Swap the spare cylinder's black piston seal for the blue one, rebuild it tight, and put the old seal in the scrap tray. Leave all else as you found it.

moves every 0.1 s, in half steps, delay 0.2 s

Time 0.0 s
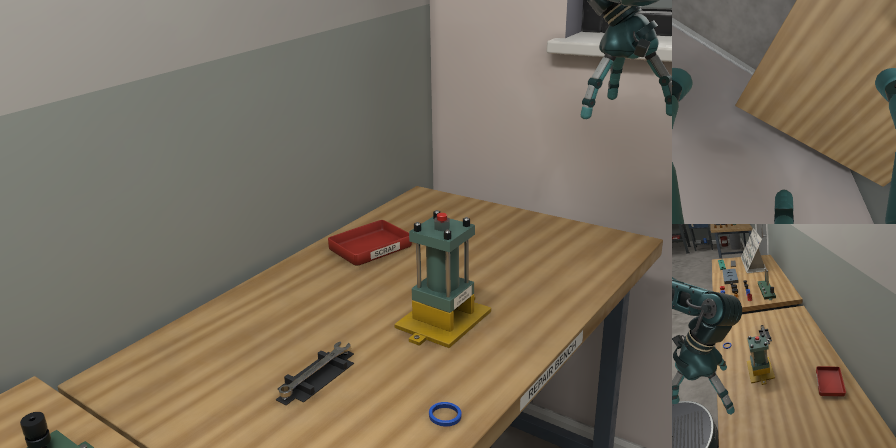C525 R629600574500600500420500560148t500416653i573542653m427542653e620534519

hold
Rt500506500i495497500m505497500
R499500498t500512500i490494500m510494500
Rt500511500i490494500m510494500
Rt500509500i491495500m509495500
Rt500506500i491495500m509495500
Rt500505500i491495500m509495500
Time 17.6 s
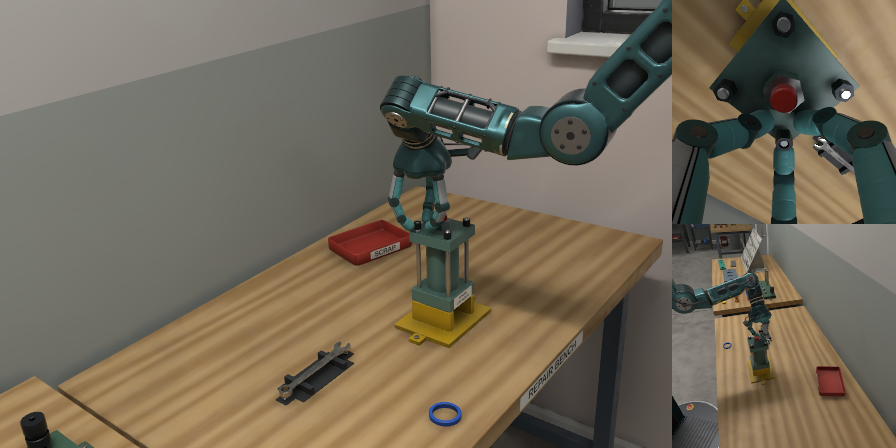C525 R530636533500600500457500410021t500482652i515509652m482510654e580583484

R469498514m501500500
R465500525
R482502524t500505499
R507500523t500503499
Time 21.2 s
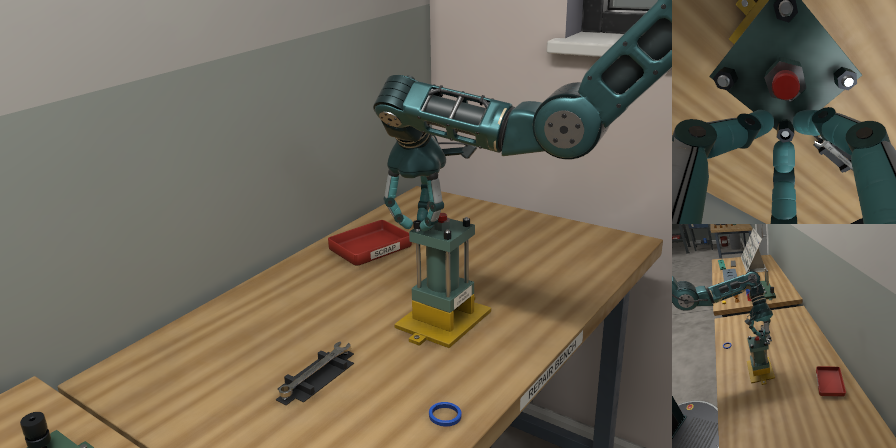C525 R528635536500600500457500410019t500481652i515509652m484509652e578580486

Rt500504500i496498500m504498500
hold
Rt500504500m504498500
Rt500504500i495497500m501500500
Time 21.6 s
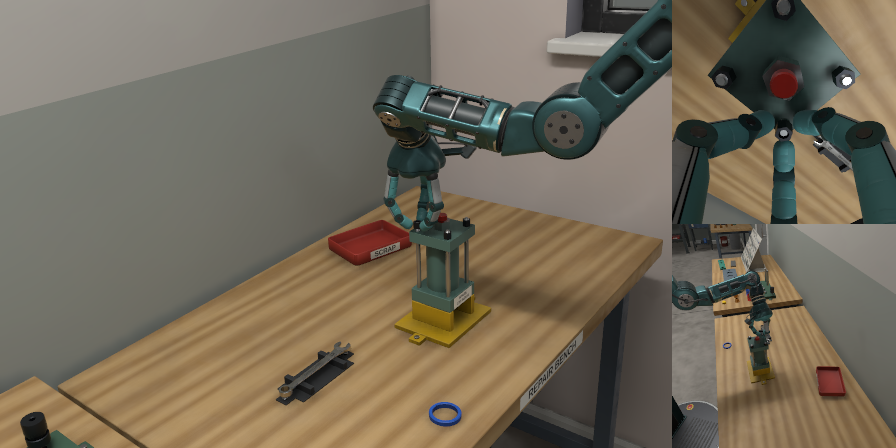C525 R528635535500600500457500410016t500483652i514508653m486508653e578580486

Rt500504501i499500500
Rt500499500i498499499m502499499
R500500500t500508495i488493492m513493493
Rt500516490i478487485m522487485
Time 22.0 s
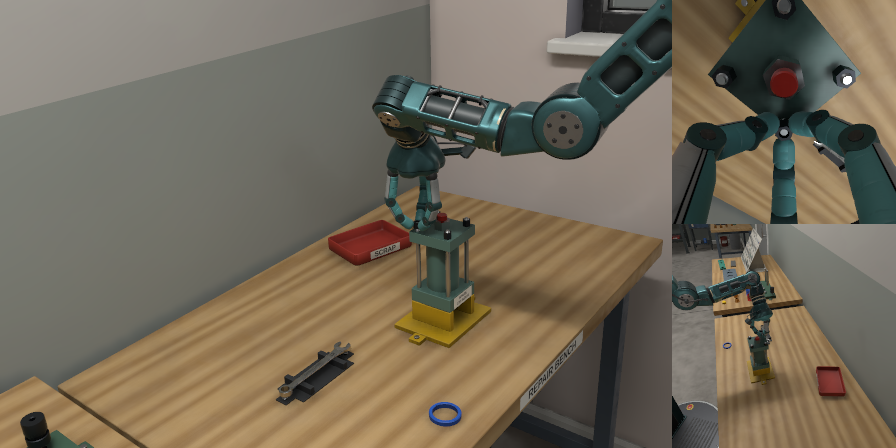C525 R528635535500600500457500410012t500487653i512507653m487508653e578580486

Rm521488486
Ri480489487
hold
hold
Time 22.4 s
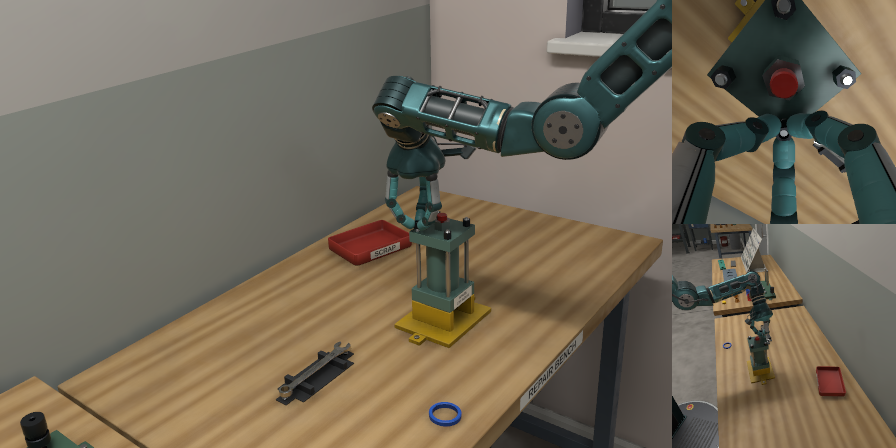C525 R528635535500600500457500410007t500488651i510506652m489506652e578580486

R500496500500490500500
R500496500500476500500
R500494500500466500500
R500492500500462500500
R500490500501462502500t500515492i480488486m520488487
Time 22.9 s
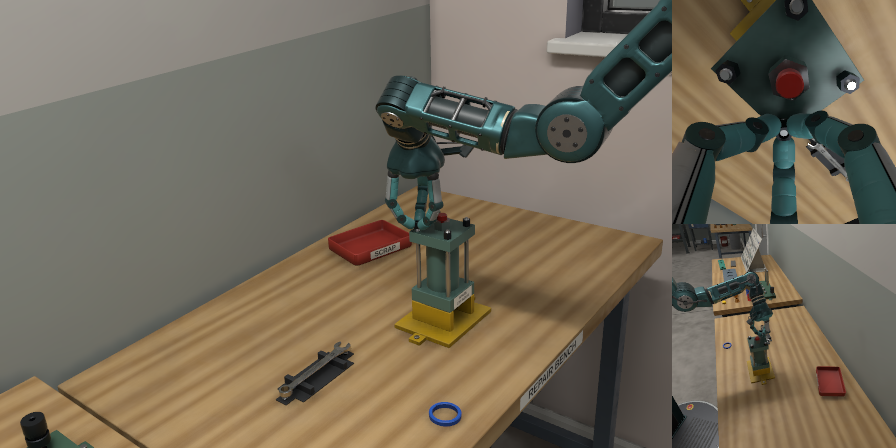C525 R528635535500600500471500404007t500488651i510506652m489506652e580582485

R500488500501462502500t500517490i477487483m523487484
R502484499500470500500t500514492i481489487m519489488
R502472499
R504464483500500500500
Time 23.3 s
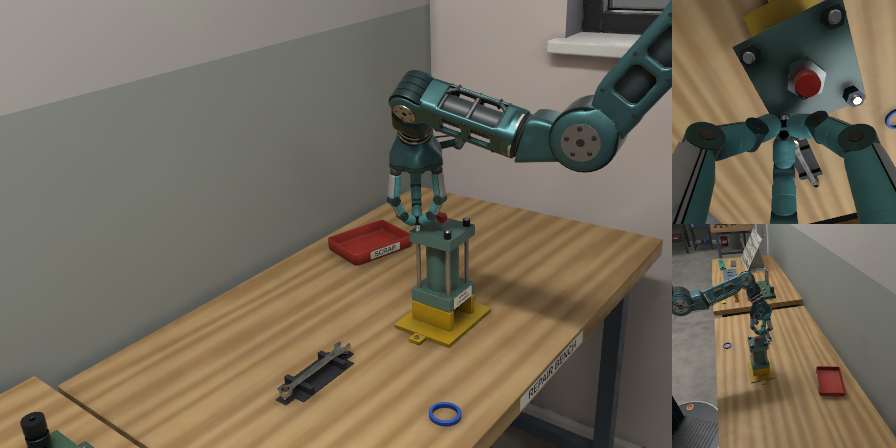C525 R528632535500600500498500400007t500488651i510506652m490506651e583584484

R511466453500506500500
R519488424500510500500t500515492i480488486m520488487
R526516408500514500500t500517490i477487484m523487484
R525542406499516498500t500520488i475485481m525485481
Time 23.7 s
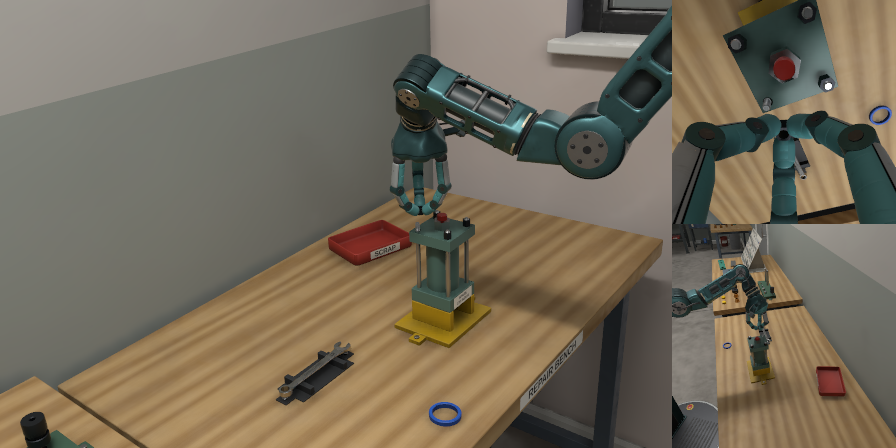C525 R530627526500600501495501400007t500488651i510506652m489506652e586587479

R522562414499514498500i474485479m526485480
R519578428497514499500t500518489i476486482m523486483
R517590440498514501500t500514492i481489487m518489488
R513596452500514500500t500515492i480488487m520488487
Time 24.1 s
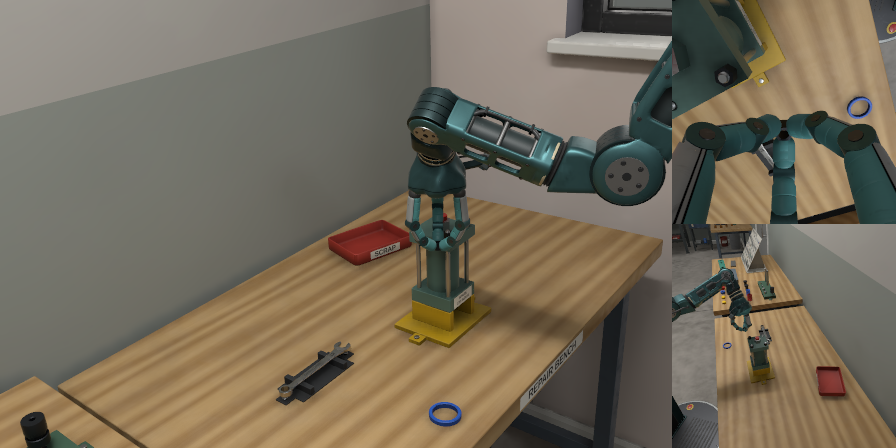C525 R535637509500600501485501401007t500488651i510506651m490506651e592592471

R511602461500514500500m520488487
R508606471500514500500t500517490i477487484m522487484
R505608479498514501500t500520488i475485481m525485482
R501598487498514501500t500521487i474484479m526485480
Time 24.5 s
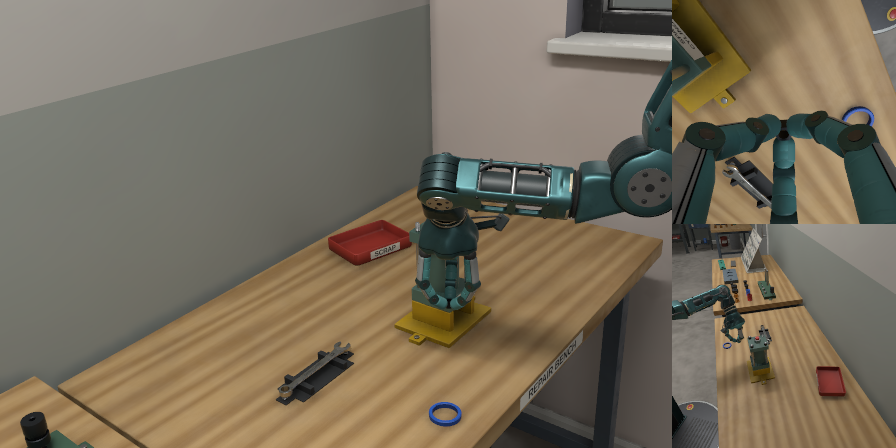C525 R537659499500600501475501403007t500488651i510506652m490506652e596594466

R500586494500512500500
R501564497500508500500
R502536499
R503518501
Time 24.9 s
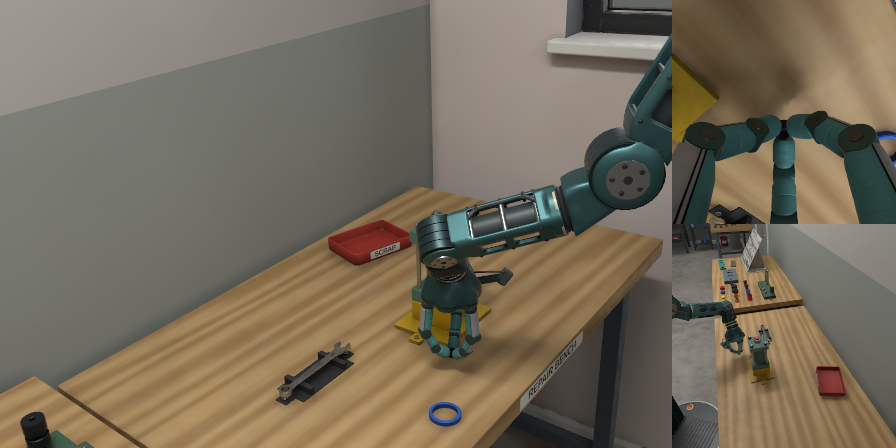C525 R537680496501600500465500406007t500488651i510506652m490506651e587590467

R503514501t500518490i477486483m523486484
R502512499t500514492i481489487m518489488
Rm518489488
Rm518489488
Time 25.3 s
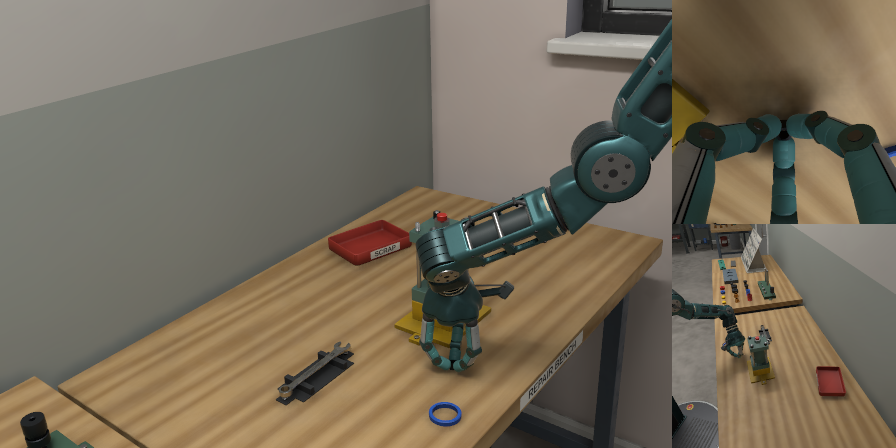C525 R538684497500600500465500406007t500488651i510506652m490506652e584589468

Rm518489488
hold
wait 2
R499500503
R499502503
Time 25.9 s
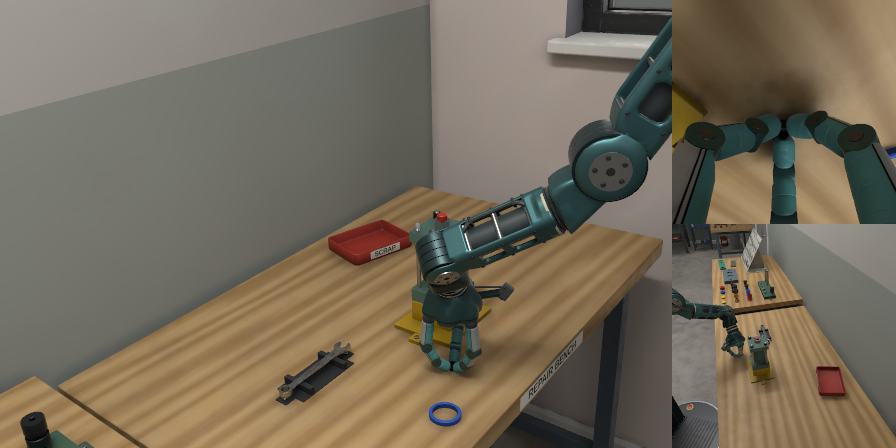C525 R538684496500600500465500406007t500488651i510506652m490506652e584588468

hold
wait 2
Rt500507497i490494495m509494495
Rt500499500i499500500m501500500
Ri501500500m499500500
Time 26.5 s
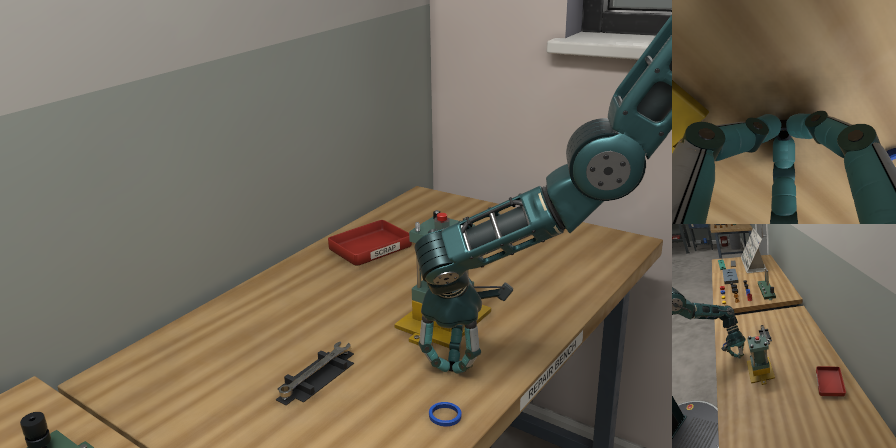C525 R537684497500600500465500406007t500488651i510506652m490506652e583588468

Rt500499499i501501499m499501499
Rt500499499i501501499m499501499
Rt500498500i502501500m498501500
Rt500490501i509505500m491505500
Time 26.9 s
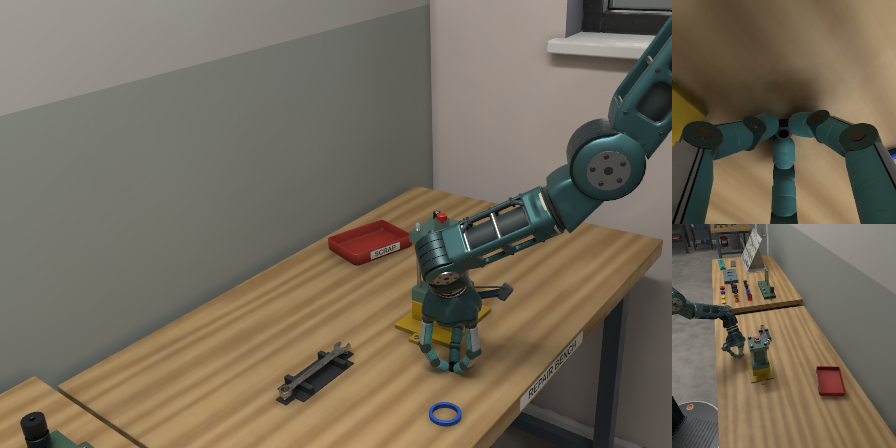C525 R537684497500600500465500406012t500486651i512507652m488507652e583588468

hold
Rm494504501
hold
R500490500
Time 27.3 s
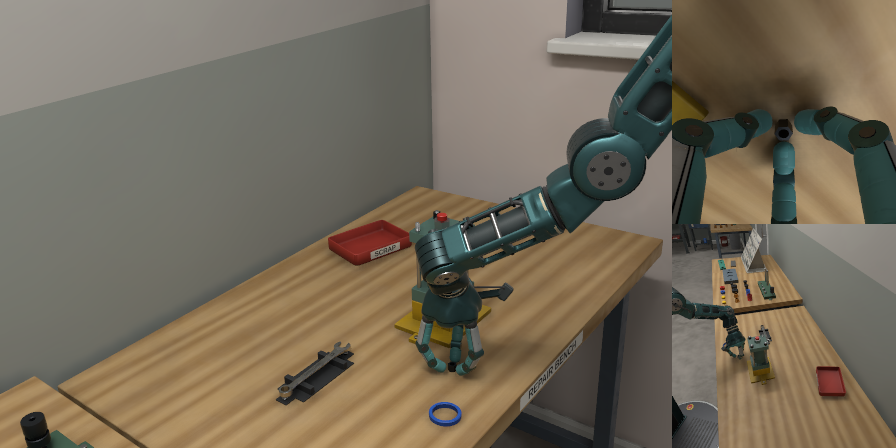C525 R537684497500600500465500406029t500477652i519511652m480511652e583588468

R500474500
R501452502500504500500
R502428506500508500500
R501414514500512500500
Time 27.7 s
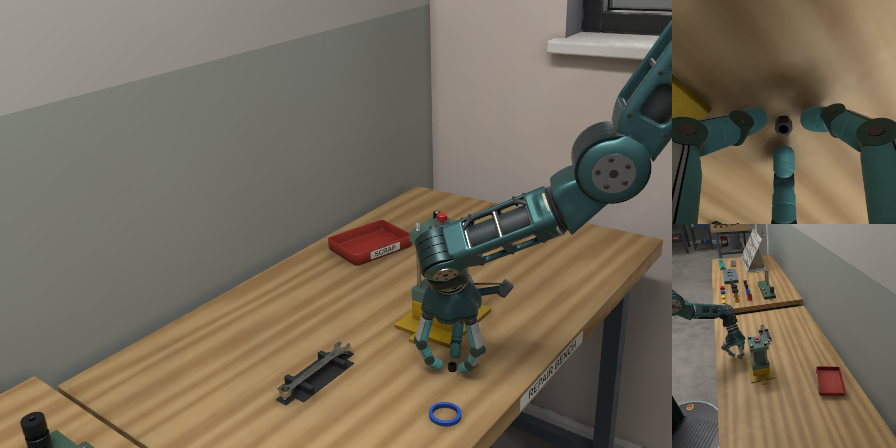C525 R537680497500600500465500406032t500476652i521512652m479512653e588591467

R502410521500514500500
R500408528500516500500
R501408534500516500500
R502410538500516500500
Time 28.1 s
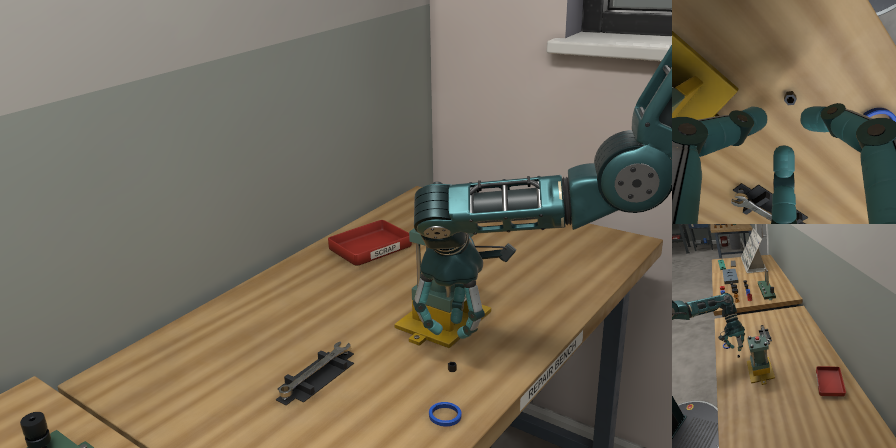C525 R538664499500600500458500409032t500476652i521512652m479512653e593593467

R504410543499516498500
R504412548499512498500
R502416553500508500500
R501424558
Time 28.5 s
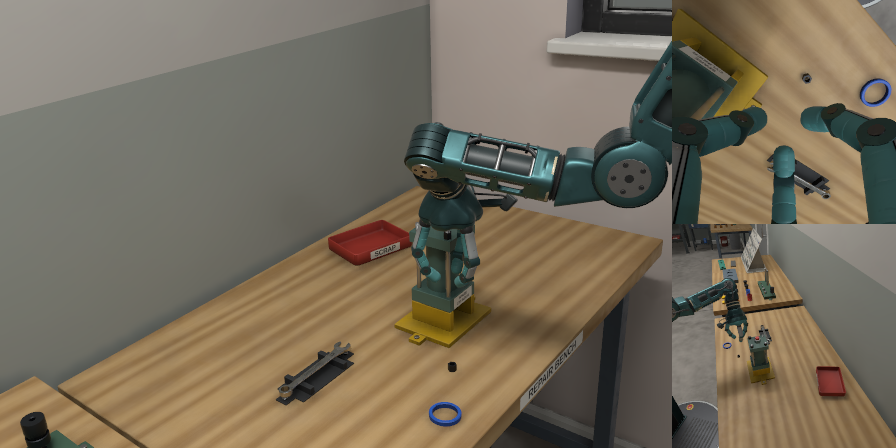C525 R539644507500600500447500415032t500476652i521512652m479512653e591592470

R504434565
R504462559501508497500
R503504540501520497500
R502534521500522500500
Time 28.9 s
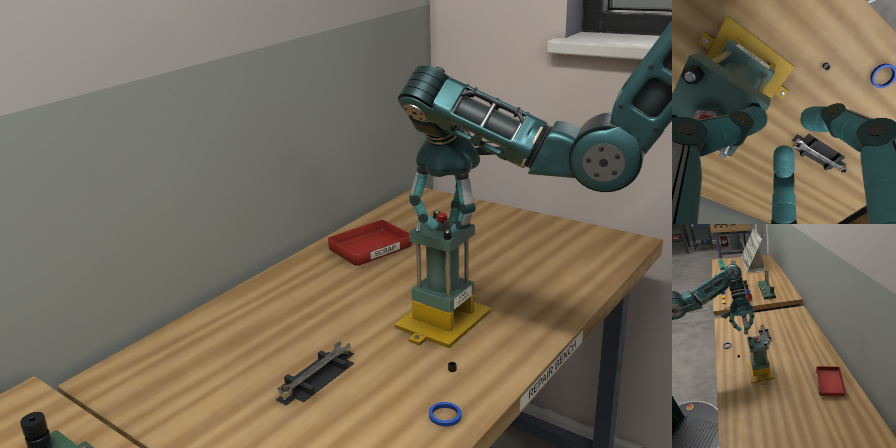C525 R539626522499600500443500418032t500476652i521512652m479512653e585587479

R500540506
R500536500500504500500
R499530498502502499500
R500520500
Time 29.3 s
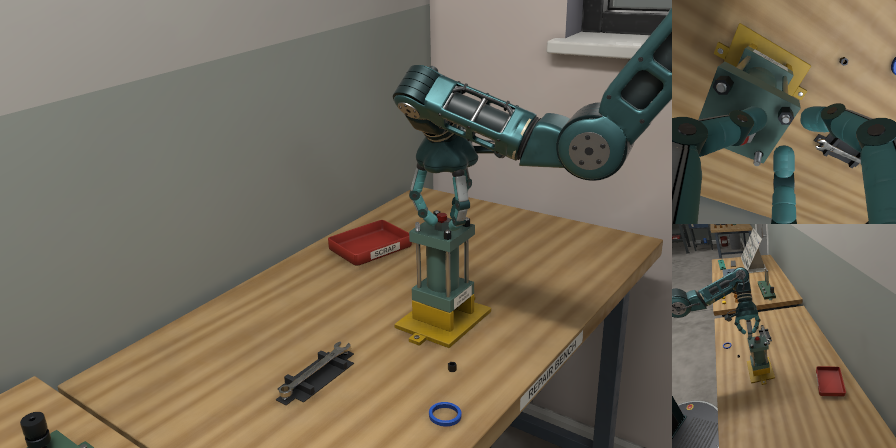C525 R540632526500600500434500425032t500476652i521512652m479512653e585586481

R500510500
hold
hold
hold
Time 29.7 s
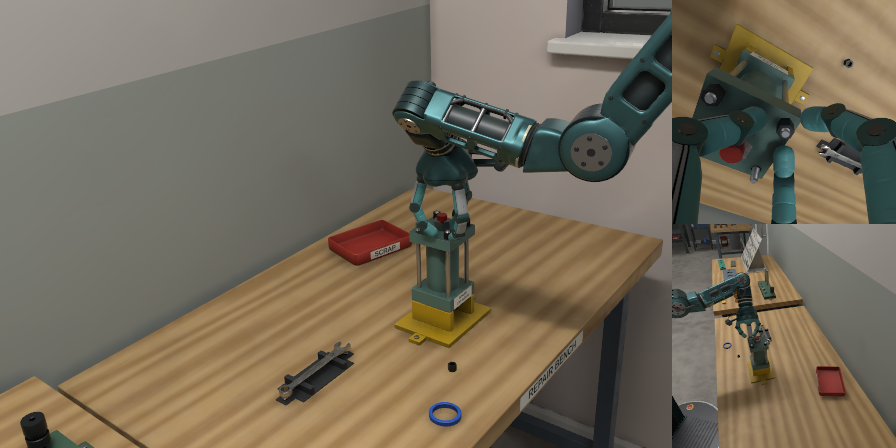C525 R540636526500600500434501425032t500476652i521512652m479512653e585586480

R502498499t500504501i497498501m505497500
hold
R500498500t500505500i496498500
R501500497i496498498m504498498
R506500483t500510496i488493494m513493494
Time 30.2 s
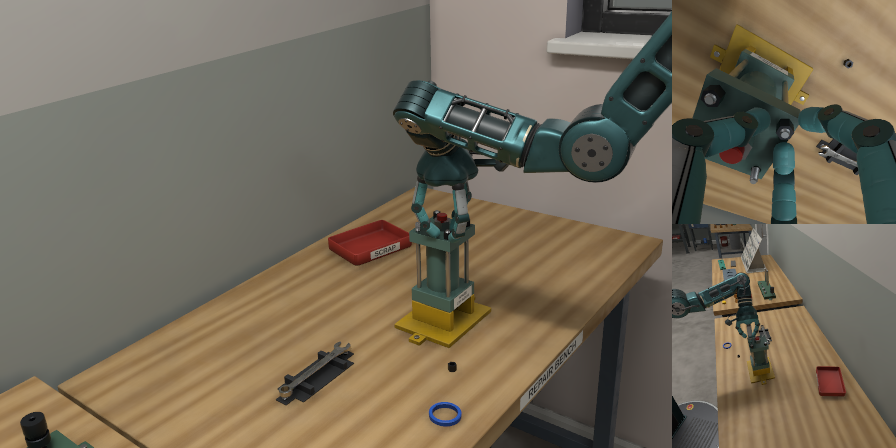C525 R540636526500600500434501425025t500479653i519511653m483510653e585587480

R508500471t500503499i497498499m504498499
R494500485t500507497i492495497m509495496
R479500506t500497501i505503503m496502502
R472500522t500497502
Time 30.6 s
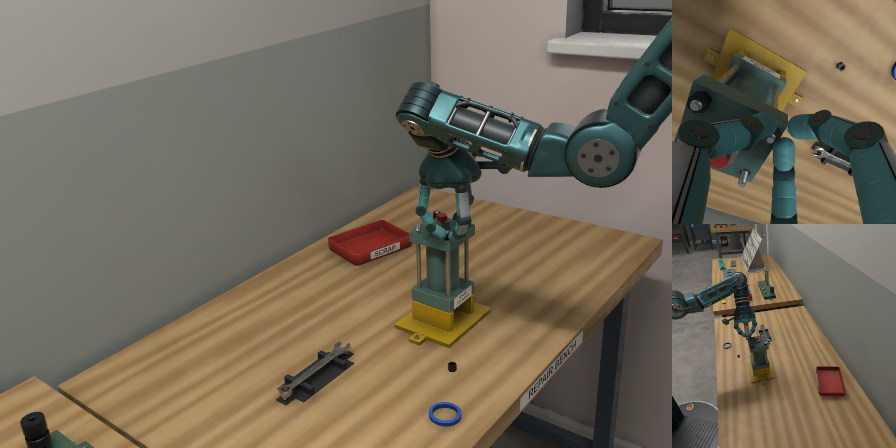C525 R540636522501600500434501425010t500484651i511507650m490506650e586588478

R468500532t500497502
R488502529
R515500522t500502499
R534498515
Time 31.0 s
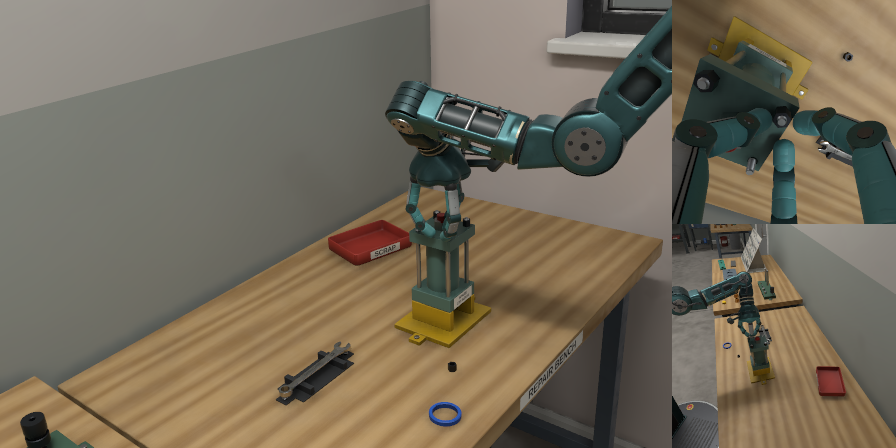C525 R537636526501600500434501425020t500480653i515509652m485509652e582585481

R542498509i498499500
R530500495i495497499
R510502477
R492502464
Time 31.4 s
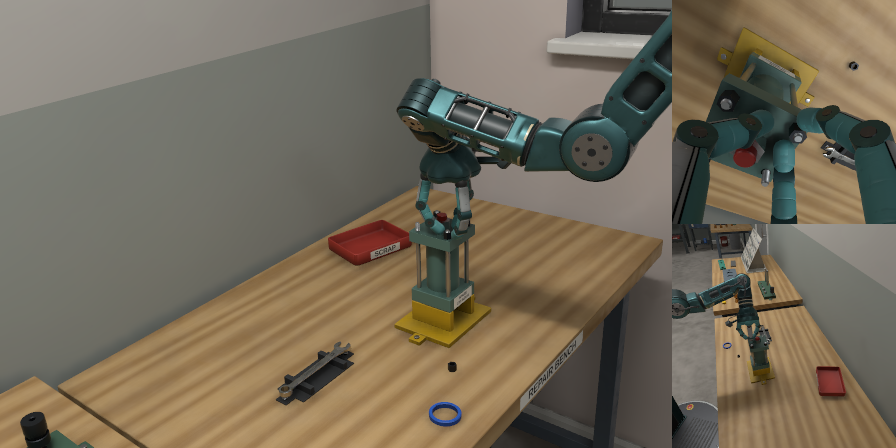C525 R543636527500600500434500425021t500482652i517510653m484509653e587587481

R485504461
R480502478m505497498
R475498503i501500500m504498498
R474498521m501499499
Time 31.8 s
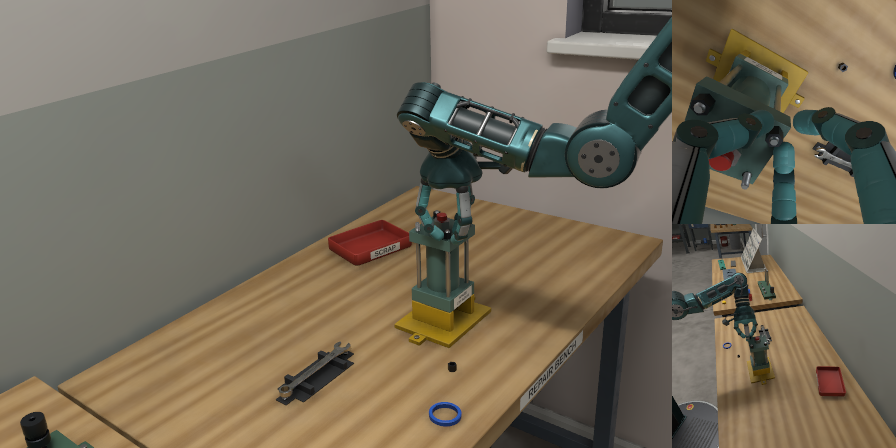C525 R541636522500600501433501425020t500482653i515509653m483510653e587588478

R472498533
R490500530t500505498
R514502520
R532500511t500501500m499500501
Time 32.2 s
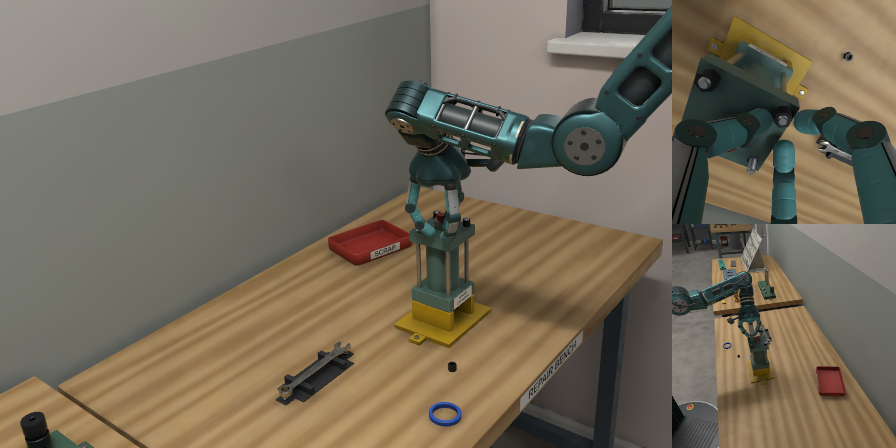C525 R537636527501600500434500425020t500482652i517510653m485509652e582584482

R542500507t500499501i497498499
R532500494i495497498
R511500479
R493502466i499499500
